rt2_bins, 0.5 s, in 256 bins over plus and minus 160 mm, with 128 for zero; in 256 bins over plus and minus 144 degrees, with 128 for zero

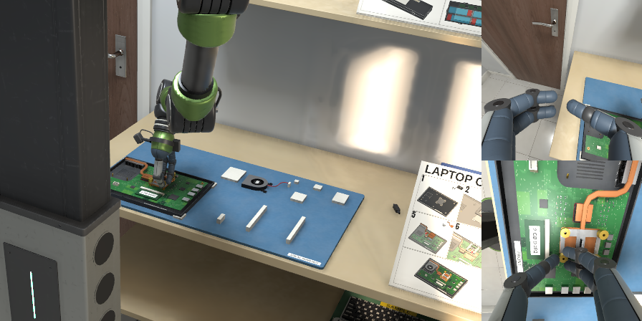R 440 69 898, 5 1 -100, 99 16 5, 5, tips 0 -12 146, 12 10 147, -12 10 147. L 461 371 1151, 71 15 -68, 18 -98 -2, 12, tips 0 15 129, 12 -14 130, -12 -14 131. Base. Camera -997 -737 1854, 82 33 -47, 41 -91 7

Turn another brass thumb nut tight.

0 129 130 128 128 128 91 255 128 133 126 128 125 127 128 125 127 128 128 128 128 128 128 230 128 128 128 128 128 128 128 128 128 128 128 128
